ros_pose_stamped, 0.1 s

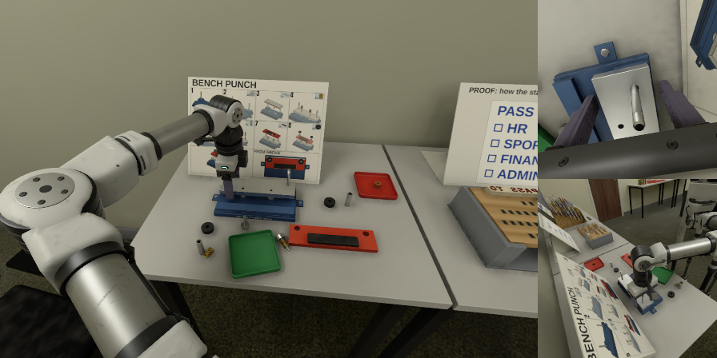R 782 152 43, 1 2 -100, 100 -2 1, 74. Base. Head 5 40. Camera 255 7 515, 76 6 -64, 8 -100 0
pose: {position: {x: 0.7815, y: 0.1517, z: 0.0429}, orientation: {x: -0.715, y: -0.699, z: -0.010, w: 0.002}}
gripper: {position: 0.0738}
base: {forward: 0.0000, left: 0.0000, turn_left: 0.000}
head: {pan: 0.080, tilt: 0.699}

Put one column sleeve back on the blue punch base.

pose: {position: {x: 0.7816, y: 0.1507, z: 0.0549}, orientation: {x: -0.715, y: -0.699, z: -0.009, w: 0.002}}
base: {forward: 0.0000, left: 0.0002, turn_left: 0.000}
head: {pan: 0.079, tilt: 0.699}
